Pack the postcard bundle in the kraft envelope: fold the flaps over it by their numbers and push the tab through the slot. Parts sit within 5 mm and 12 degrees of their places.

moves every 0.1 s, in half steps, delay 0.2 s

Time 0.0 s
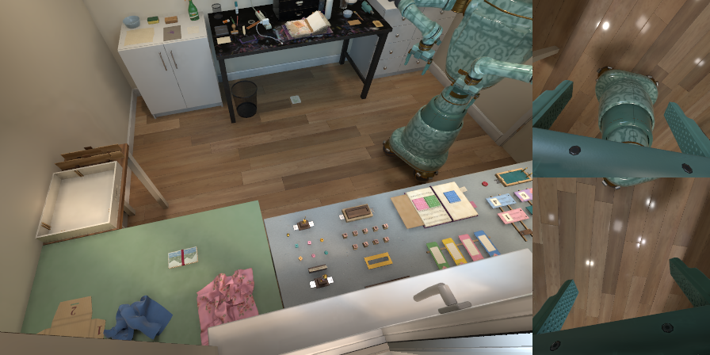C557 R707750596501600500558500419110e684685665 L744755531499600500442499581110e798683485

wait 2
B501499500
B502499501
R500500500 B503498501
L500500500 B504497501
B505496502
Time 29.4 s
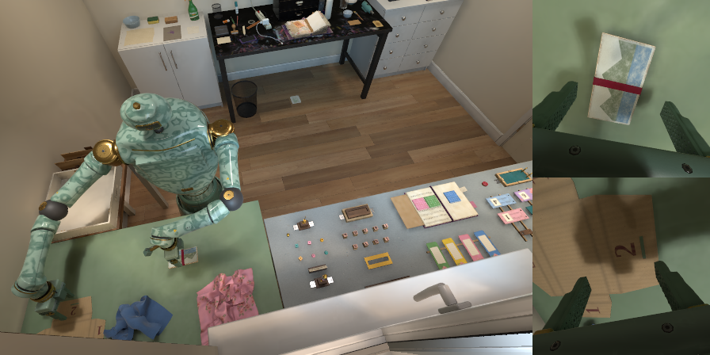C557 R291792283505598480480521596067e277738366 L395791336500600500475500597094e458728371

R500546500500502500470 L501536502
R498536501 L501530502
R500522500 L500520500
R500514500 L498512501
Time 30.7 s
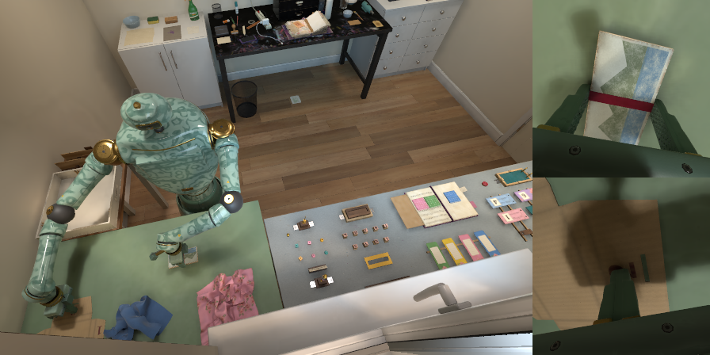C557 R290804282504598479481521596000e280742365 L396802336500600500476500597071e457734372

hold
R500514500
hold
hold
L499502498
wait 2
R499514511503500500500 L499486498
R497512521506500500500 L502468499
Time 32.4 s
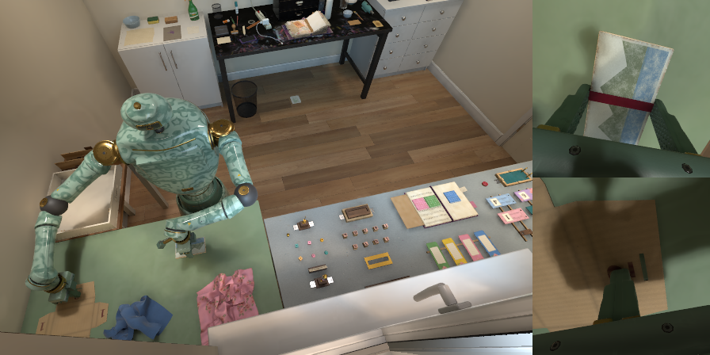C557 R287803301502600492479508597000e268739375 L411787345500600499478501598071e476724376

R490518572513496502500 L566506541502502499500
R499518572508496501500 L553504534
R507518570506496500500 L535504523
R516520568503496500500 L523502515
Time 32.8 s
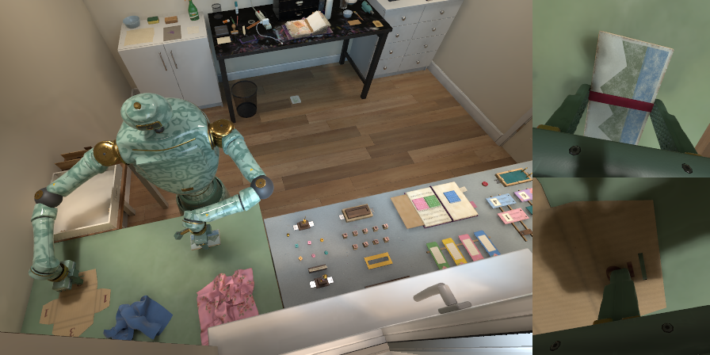C557 R285803314500600498477502597000e262736383 L425788354500600499479501598071e490724384

R527520566504496499500
R535520565504496499500 L503500503
R541520560504496499500
R545520556504494499500
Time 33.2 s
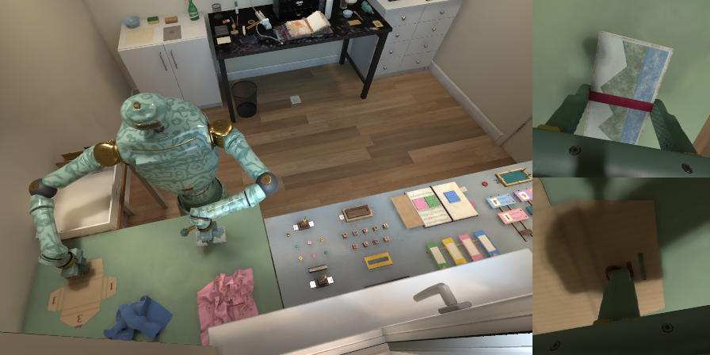C557 R289803326500600498474502597000e257731390 L428788356500600500479500598071e493724386

R550520552
R553520550506496498500
R556522547506496498500
R556522541503494497500
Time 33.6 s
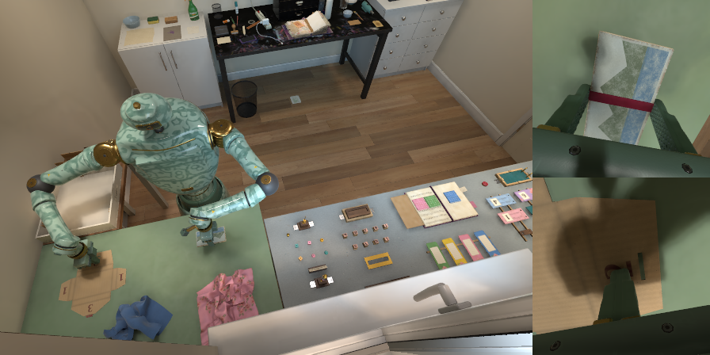C557 R298803335499600498472501596000e255730392 L428788356500600500479500598071e493724386

R561522540
R563522541503496497500
R561522537504496499500 L500500497
R561522535506496498500
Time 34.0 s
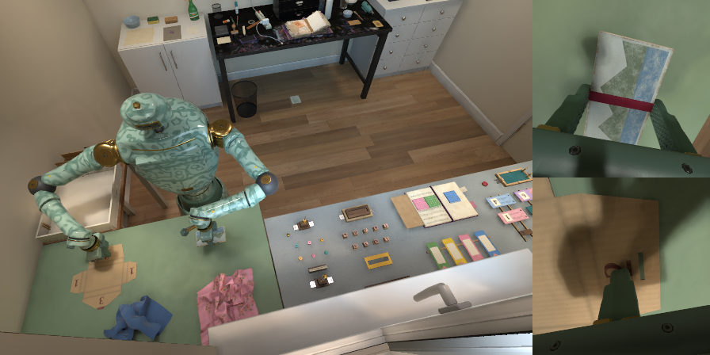C557 R309803342499600498469502595000e257732390 L428788356500600500479500598071e493724386

R563522533503496497500
R564522532503496497500
R566522531503496497500e526532472
R567522529503494497500
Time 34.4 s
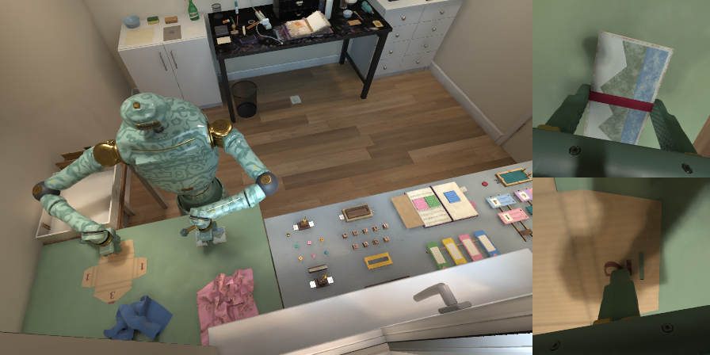C557 R320803348499600499466501594000e260737386 L428788356500600500479500598071e493724386

R564522529
R499500498500500500510
R499500498500500500505
hold
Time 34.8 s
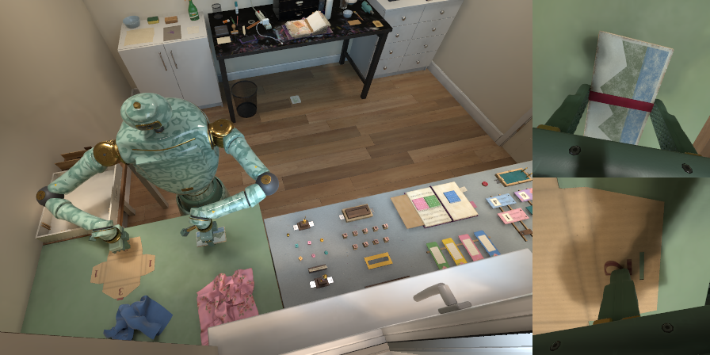C557 R326803350500600499465501594003e262739383 L428789356500600500479500598071e493724386

hold
hold
R508504503500498500500
R519508507500496500500
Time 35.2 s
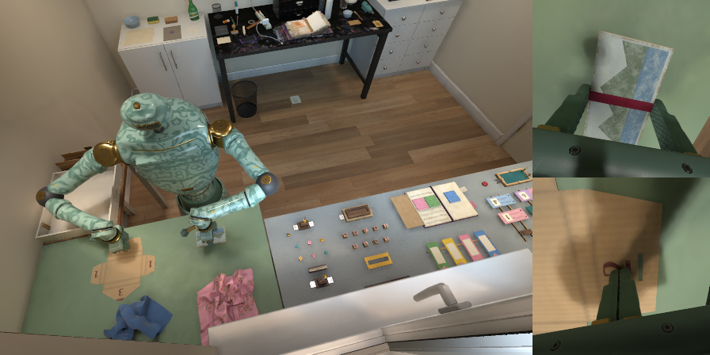C557 R326803350500600499465501594000e262739383 L428788355500600500479500598071e493724386

R534508513500496500500
R547508518500494500500
R554510520500494500500
R559508523500496500500
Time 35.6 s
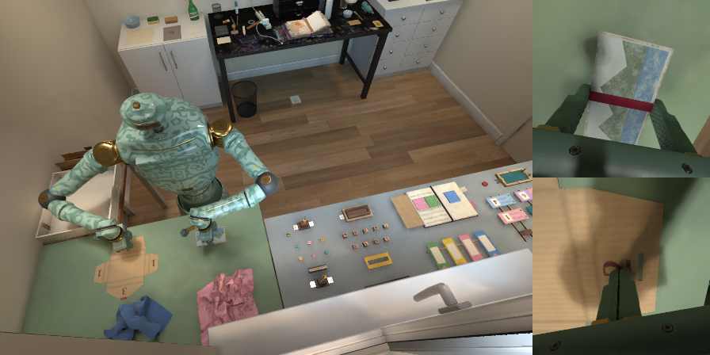C557 R332803352499600498462501592000e266742380 L428788355501600500479500598071e493724386

R564510522502496499500
R564510522502494499500
R564508522500494500500
R563508525500496500500
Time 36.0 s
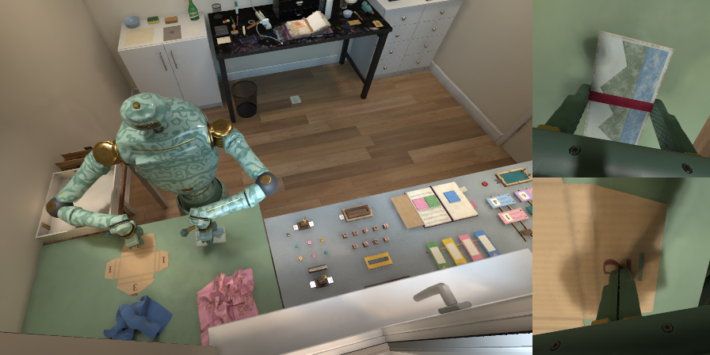C557 R344803356499600499458501591000e274747373 L428788355501600500479500598071e493724386

R563508525500496500500
R499498498500500500500
hold
hold
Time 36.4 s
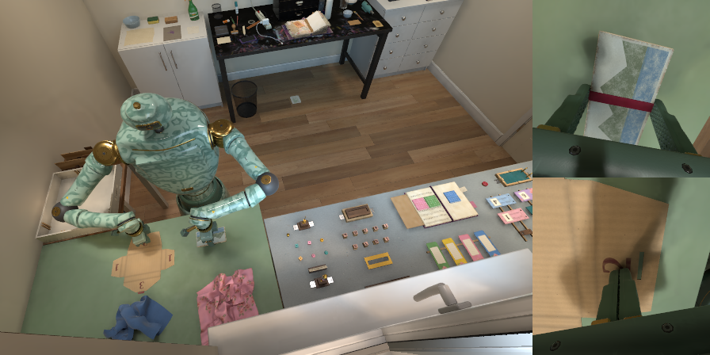C557 R348803357499600499457500590000e278749370 L428788355500600500479500598071e493724386

hold
hold
R508506503
R519510507500498500500
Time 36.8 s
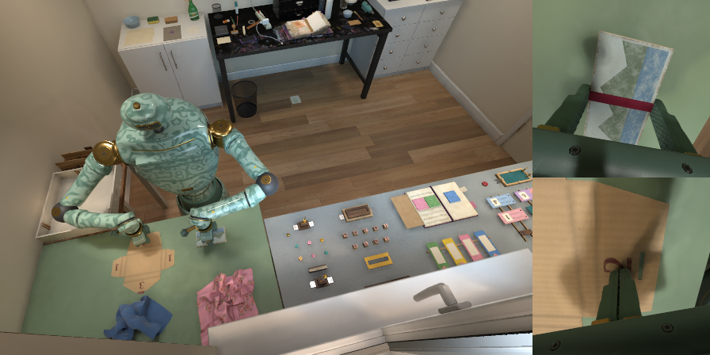C557 R348803357499600499457500590000e278749370 L428788355500600500479500598071e493724386

R529510509500496500500
R536510511500496500500
R537510513500496500500
R539510514
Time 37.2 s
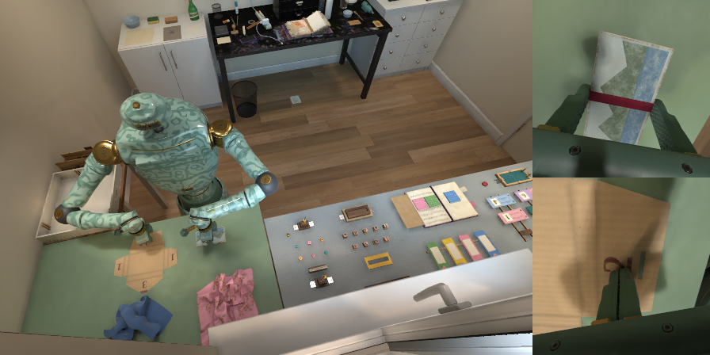C557 R353803358499600499455501589000e282750368 L428788355501600500479500598071e493724386

R540510516500498500500
R539510514502496499500
R537510513502496499500
R537510513
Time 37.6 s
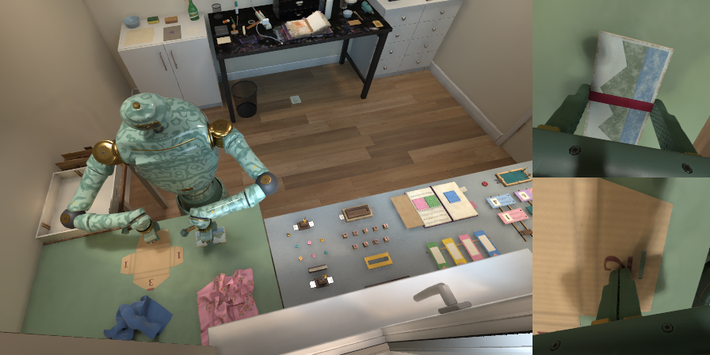C557 R361803361499600499453501588000e289752363 L428788355501600500479500598071e493724386

R539510514500498500500
R539510514500496500500
R539510514500496500500
R539510514500496497500
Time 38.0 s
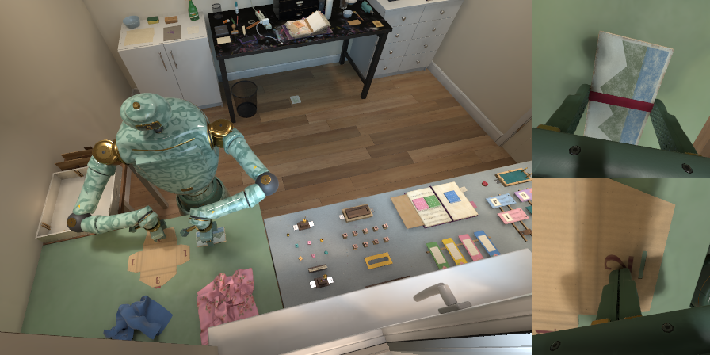C557 R368803363498600498451501587000e297753360 L428788355501600500479500598071e493724386

R533510514
R525510510500498500500e527516501
R516510507
hold
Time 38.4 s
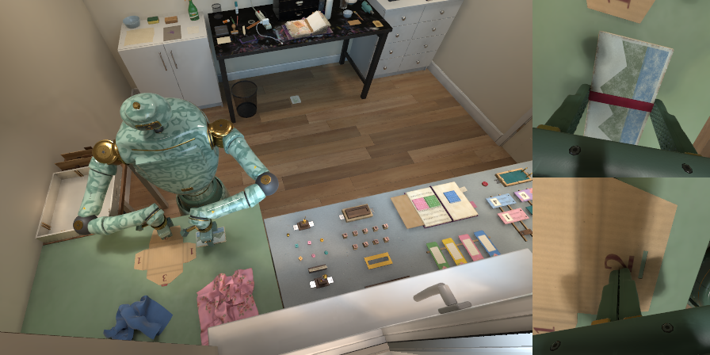C557 R374803365499600498449501586000e303755358 L428788355501600500479500598071e493724386

hold
hold
R503494503 L489498496
R498478501 L474498491
R478464490498504501500 L457498487
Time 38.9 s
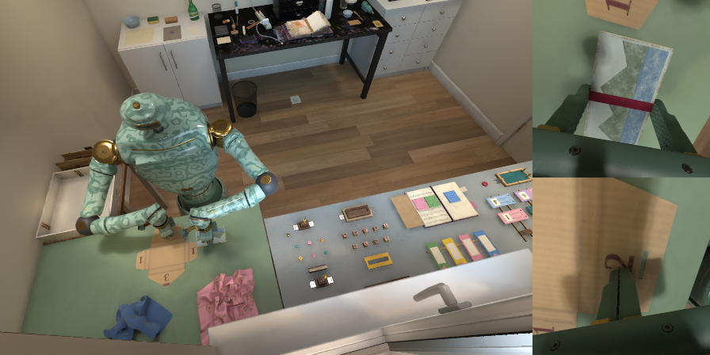C557 R375803366499600498449501586000e304755358 L428788355500600500479500598071e492724386

R452460481498506501500 L446498483
R430468470498506501500 L436498481
R415480462498508504513e420474526 L432498479
R411488460498508504500e419480538 L432496479
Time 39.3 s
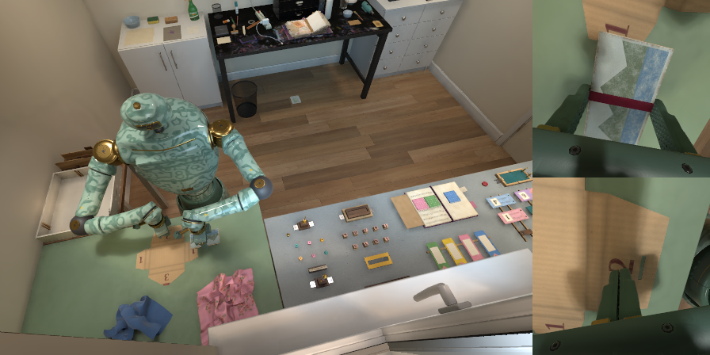C557 R369796363498600497451501587000e295747358 L418788352501600500479500598071e482723379

R410490459498506504518e420478542 L432496479
R416490451497508503500e432476540 L431498477
R422492440498508504511e446478535 L431500477
R439492426497508505500e470484520 L431500477
